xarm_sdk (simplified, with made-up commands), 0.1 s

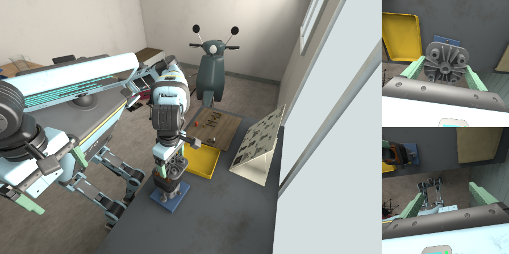R 336 -273 1125, 0 0 -100, 0 -100 0, 110. L 500 -49 982, 0 0 -100, -22 -98 0, 93. Base. Camera 677 -371 1484, -24 70 -67, 95 33 0
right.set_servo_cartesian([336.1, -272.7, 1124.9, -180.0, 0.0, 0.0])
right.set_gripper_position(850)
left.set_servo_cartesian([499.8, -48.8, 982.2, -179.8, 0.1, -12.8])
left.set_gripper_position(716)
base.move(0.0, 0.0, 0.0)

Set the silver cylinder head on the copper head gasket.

right.set_servo_cartesian([335.6, -272.1, 1125.3, -180.0, 0.0, 0.0])
left.set_servo_cartesian([500.9, -52.8, 981.5, -179.9, -0.1, -12.8])
left.set_gripper_position(631)
base.move(0.0, 0.1, 0.0)
